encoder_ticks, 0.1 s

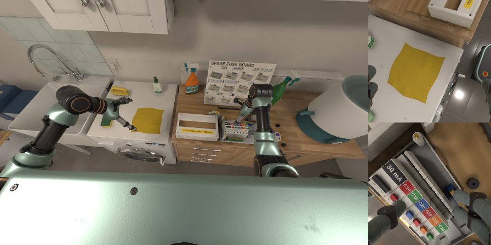R joints 19 14 91 15 -109 38, 508 -320 122, 0 1 -100, 79 -61 0, 58, tips 0 -38 146, 12 37 147, -12 36 147. L joints -3 51 131 61 -83 50, 438 270 257, 35 -32 -88, -92 -32 -25, 126, tips 0 75 145, 12 -74 147, -12 -74 147. Torso joints 926. Base. Camera 119 2 760, 49 1 -87, 3 -100 0
2259,2207,3081,2213,809,2479,58,0,-38,146,12,37,147,-12,36,147,2013,2633,3534,2747,1100,2613,126,0,75,145,12,-74,147,-12,-74,147,926,0,0,2048

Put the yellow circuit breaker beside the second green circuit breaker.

2321,2104,3011,2106,818,2760,59,0,-39,146,12,38,147,-12,37,147,2011,2635,3536,2748,1102,2614,126,0,75,145,12,-74,147,-12,-74,147,926,0,0,2048
